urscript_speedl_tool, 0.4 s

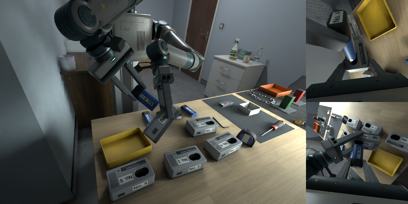R -41 228 442, 49 81 32, -57 57 -58, 44. L 70 304 411, 18 75 -64, -9 66 75, 75. Camera 1258, 3 52 86, 100 -6 0

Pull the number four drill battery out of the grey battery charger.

speedl(in_tool([-0.004, 0.094, -0.013, -0.04, 0.12, -0.53]), a=5) # right
rq_move(187) # right
speedl(in_tool([-0.067, 0.047, -0.006, -0.37, 0.44, -0.27]), a=5) # left
rq_move(127) # left
